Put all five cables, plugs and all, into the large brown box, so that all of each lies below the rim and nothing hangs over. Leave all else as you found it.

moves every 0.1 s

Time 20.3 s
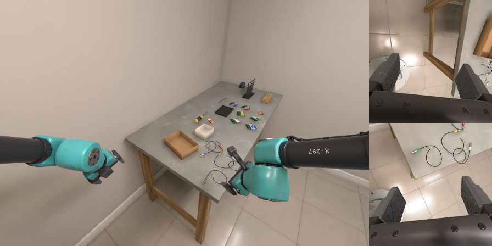C534 R549624344487575565575465556094 L429622349497589546569468565094

R500500500500500500460
R501503504500499501460
R502508511500499503460
R504516521499498505460
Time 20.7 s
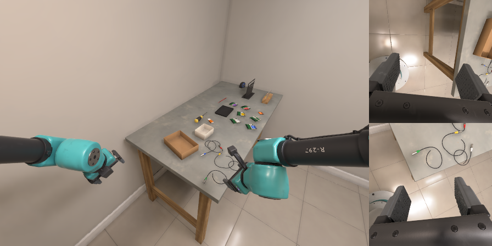C534 R549626347484575565576467557070 L429622349497589546569468565094

R506522530499496507460
R508526537499495509463
R509529540498495510500
R509531543496494511500
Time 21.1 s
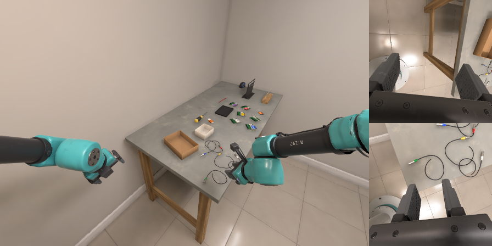C534 R553639363469573560575480563034 L429622349497589546569468565094

R509530543496494511500
R508529542495494510500
R509528539495495509500
R506522531495496506500
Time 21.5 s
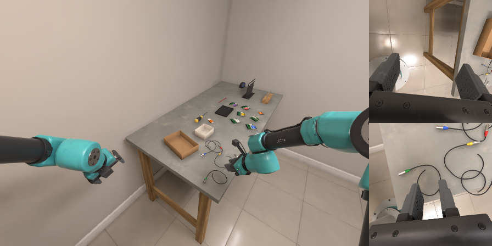C534 R556651380453572551571496570028 L429622349497589546569468565094

R506517524496497504500
R503509514498498503500
R501504506
hold
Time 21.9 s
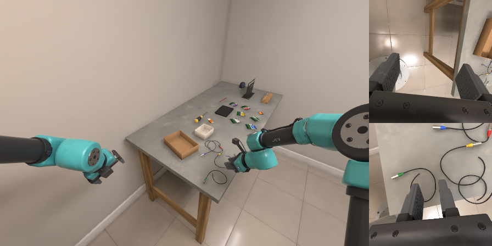C534 R557655386450572548569501572028 L429622349497589546569468565094

R500499500
hold
R498505502
R494514506
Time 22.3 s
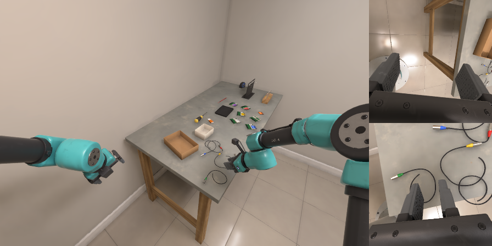C534 R557656386450572548569500572028 L429622349497589546569468565094

R492522510500499500500
R490529512
R489531512
R490530511
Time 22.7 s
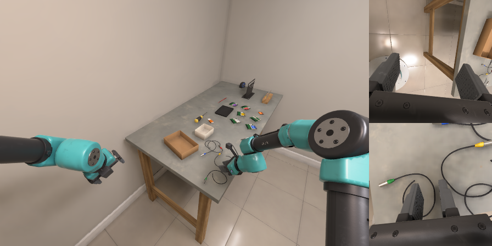C534 R552669391449572547568500573028 L429622349497589546569468565094

R493525508
R497520504
R499515502
R500511501
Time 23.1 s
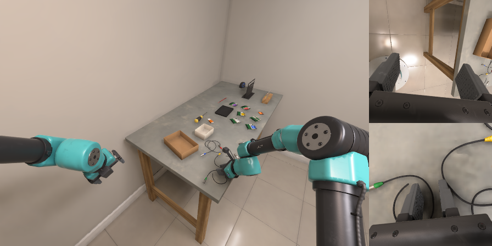C534 R551677393449572547569500573028 L429622349497589546569468565094

R500506500
hold
hold
R500506500500500499472
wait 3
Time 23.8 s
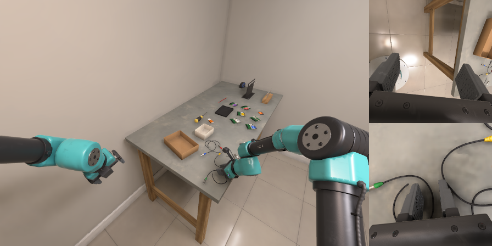C534 R551677393449572548569501573028 L429622349497589546569468565094

hold
hold
hold
hold
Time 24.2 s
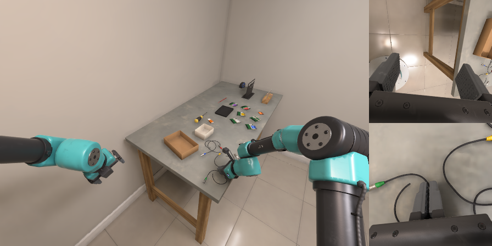C534 R551677392449572547569501573001 L429622349497589546569468565094

hold
hold
R501504502
R500498502
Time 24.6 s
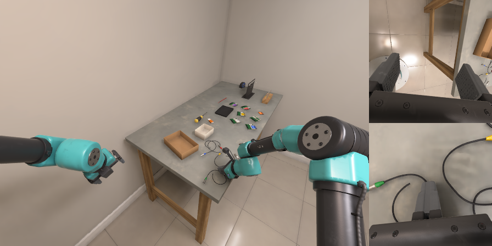C534 R551677392449572547569501573000 L429622349497589546569468565094

R498490501
R493479496
R487471491
R479467485499499499500
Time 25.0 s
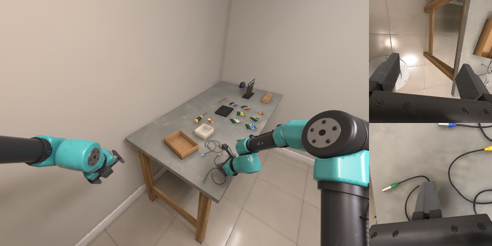C534 R547667390449572547568500573000 L429622349497589546569468565094

R473466481
R469466478499500499500
R468467477
R468466478
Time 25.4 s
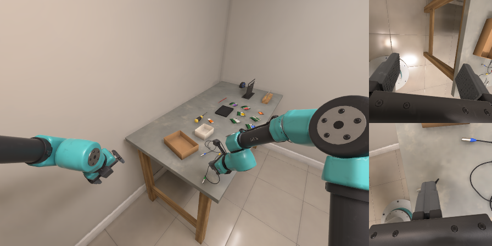C534 R533652380450573546568500573000 L429622349497589546569468565094

R473465481
R479459485501500501500
R486456490
R493456495501500502500
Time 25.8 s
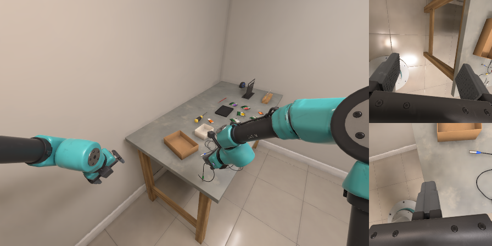C534 R525634375450573547568500573000 L429622349497589546569468565094

R497459498502499502500
R500467500501499502500
R499478500
R500489500
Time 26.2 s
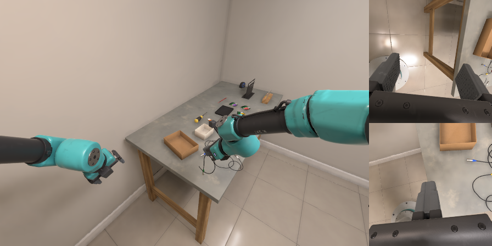C534 R525622374448571547568501574000 L429622349497589546569468565094

hold
hold
hold
hold
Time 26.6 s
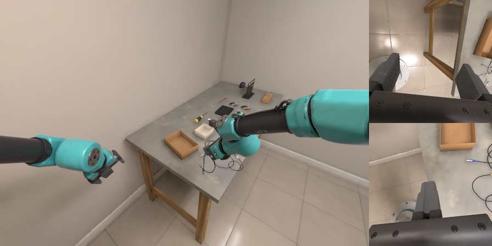C534 R525622374448571547568501574000 L429622349497589546569468565094

hold
hold
hold
hold
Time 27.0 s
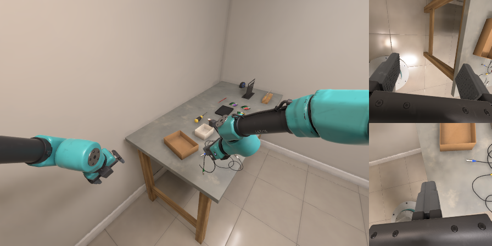C534 R525622374448571547568501574000 L429622349497589546569468565094

R497500505
R494500511501499500500
R492500517501497500500
R490499522500496501500
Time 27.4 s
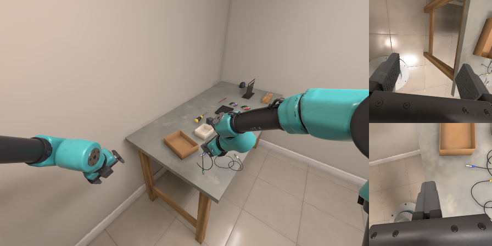C534 R522622380446571546566500575000 L429622349497589546569468565094

R486500528500496501500
R483499535501495500500
R479499541501494500500
R477499545501493501500
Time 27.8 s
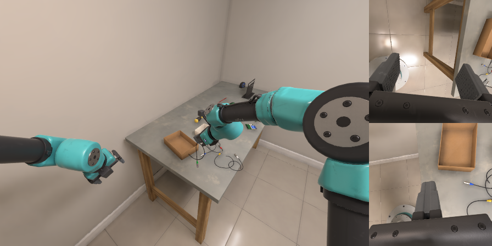C534 R514621396442570542559500581000 L429622349497589546569468565094

R477500546501493501500
R477500547501493501500
R477501546501493501500
R479503543501494501500
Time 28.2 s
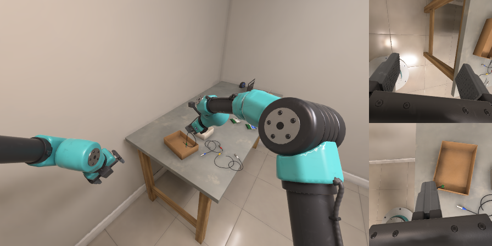C534 R504622416437569536550501587000 L429622349497589546569468565094

R481507538501495500500
R484512532500495500500
R487517526500496500500
R490522521501497500500
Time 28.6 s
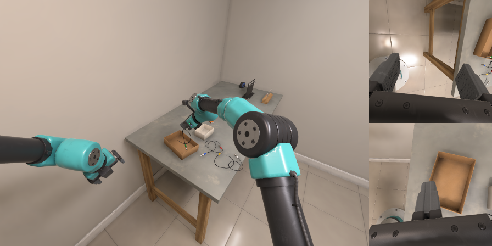C534 R498628429435569531544500590000 L429622349497589546569468565094

R491527516
R493531513500499499500
R492532512
R491533513
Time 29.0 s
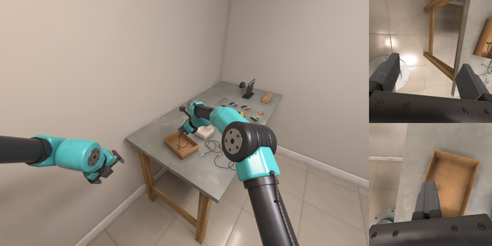C534 R494641434435570530542500591000 L429622349497589546569468565094

R490534514500501499500
R489535516
R488535517
R488534517499500500500
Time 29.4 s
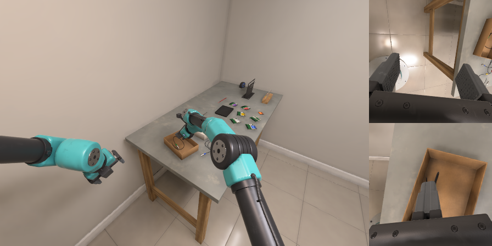C534 R490657441436571530543500590000 L429622349497589546569468565094

R489531516
R490530513500500499500
R493524510
R495521507500500500524
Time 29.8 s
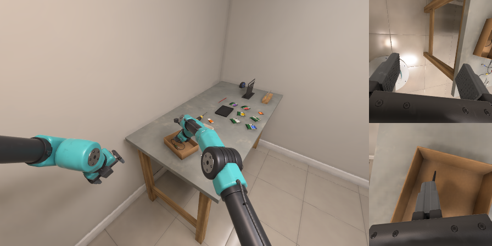C534 R486668446437572529543500590000 L429622349497589546569468565094

R498516505
R498512503
hold
R500502500500500499500
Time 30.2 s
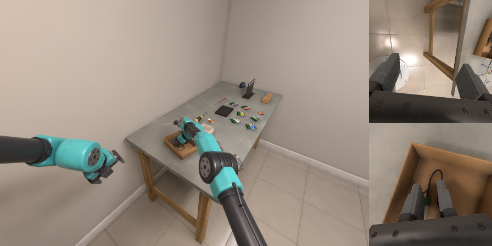C534 R485672447437572529543500590024 L429622349497589546569468565094

hold
hold
hold
hold
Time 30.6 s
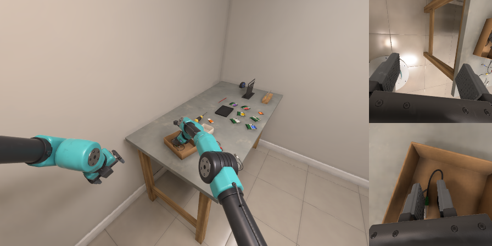C534 R485673447437572529543500591024 L429622349497589546569468565094

hold
hold
hold
hold
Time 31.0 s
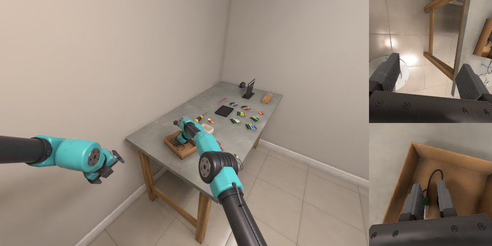C534 R485673447437572529543500590024 L429622349497589546569468565094

hold
hold
hold
hold
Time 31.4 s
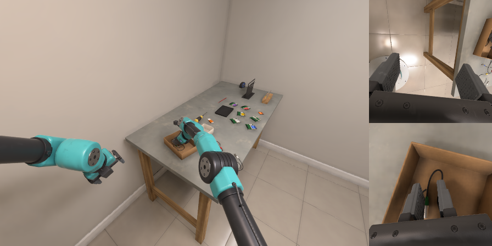C534 R485673447437572529543500590024 L429622349497589546569468565094

hold
hold
hold
hold
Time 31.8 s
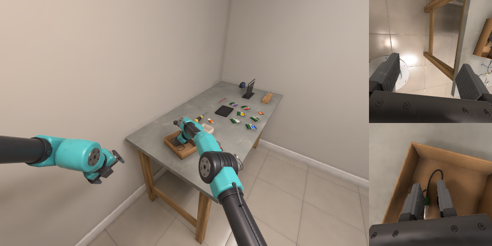C534 R485673447437572529543500590024 L429622349497589546569468565094

hold
hold
hold
hold
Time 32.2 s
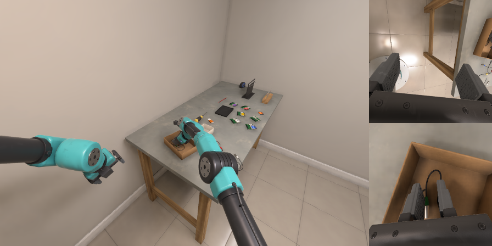C534 R485673447437572529543500590024 L429622349497589546569468565094

hold
hold
hold
hold
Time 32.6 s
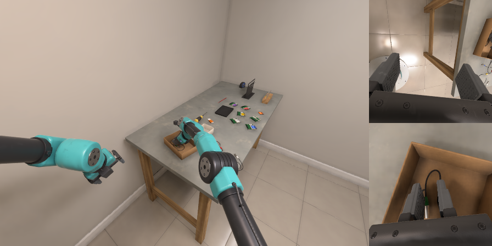C534 R485673447437572529543500590024 L429622349497589546569468565094

hold
hold
hold
hold
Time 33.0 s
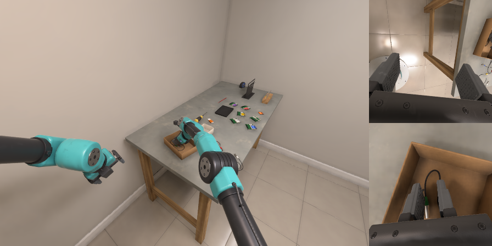C534 R485673447437572529543500590024 L429622349497589546569468565094

hold
hold
hold
hold
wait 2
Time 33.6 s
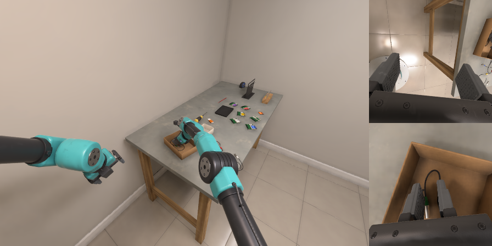C534 R485673447437572529543500590024 L429622349497589546569468565094

hold
R500493500501500503504
R500484500503500505500
R503474499504500507500
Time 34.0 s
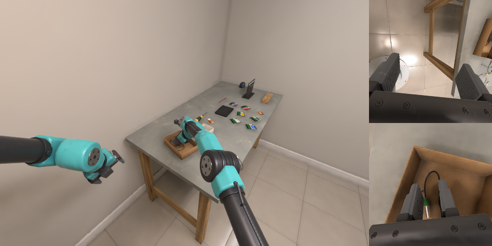C534 R485669447435569531543500590028 L429622349497589546569468565094

R506469497504501509500
R513471492503501509500
R519476486503502507500
R527486479501503503500
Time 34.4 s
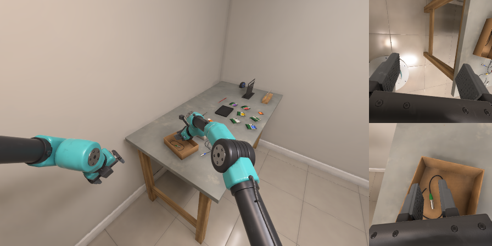C534 R490657444428559536545500590028 L429622349497589546569468565094

R534495474500503499500
R539501472499503497500
R540503470498504497500
R542504469497504497500
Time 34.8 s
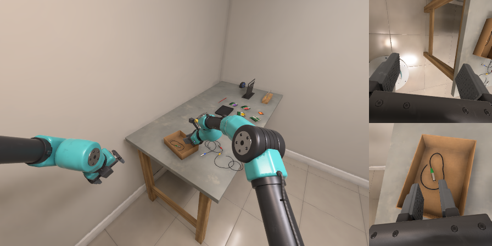C534 R506657432431561540550500587028 L429622349497589546569468565094

R541504469497504497500
R542505469498504497500
R541505469498504497500
R542504469497504496500
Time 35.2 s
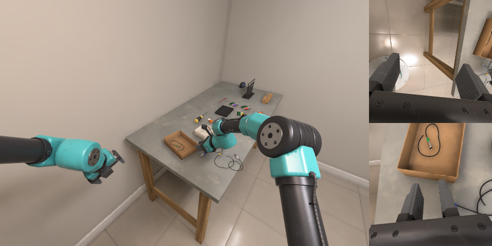C534 R524658419436565542555500583028 L429622349497589546569468565094

R541504470497504496500
R542504470498504497500
R540505470498504498500
R538504472498504497500
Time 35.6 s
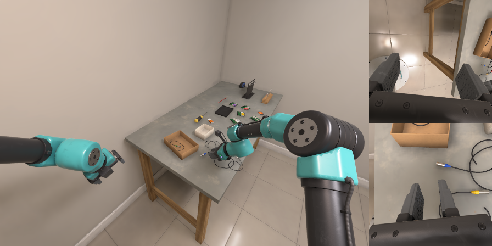C534 R542660405442569544561500580028 L429622349497589546569468565094

R533504476498504498500
R526503481498503498500
R519502487
R509500493
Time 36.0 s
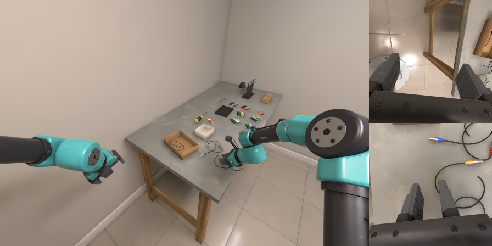C534 R554661397446571545564500577028 L429622349497589546569468565094

hold
hold
hold
R495508505
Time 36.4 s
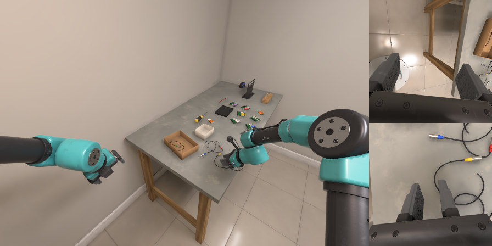C534 R554661397446571545564500577028 L429622349497589546569468565094

R490517511
R487524514500499500500
R487524514
R490523511500499500500
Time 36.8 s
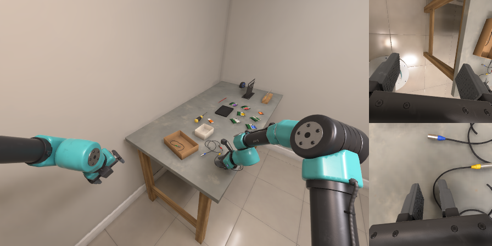C534 R548671402445571544563500578028 L429622349497589546569468565094

R495518505500499500492
R499514502
R499511500
R500505500
